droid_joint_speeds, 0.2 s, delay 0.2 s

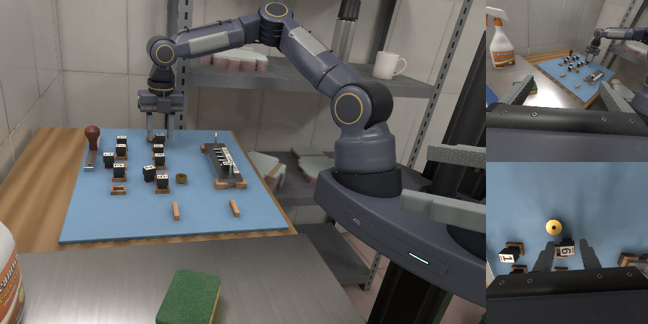R joints 87 46 66 79 -61 74 -91, 361 -600 42, 0 0 -100, -96 28 0, 42. L joints 15 14 2 118 68 69 56, 419 96 262, 22 -96 -18, -96 -25 15, 110. Torso joints 513. Base. Camera 813 219 416, -62 -66 -42, -76 64 12

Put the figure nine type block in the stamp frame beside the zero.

[0.00, 0.00, 0.00, 0.00, 0.00, 0.00, 0.00, 0.84, 0.00, 0.00, 0.00, 0.00, 0.00, 0.00, 0.00, 0.00, 0.000, 0.000, 0.000, 0.00]
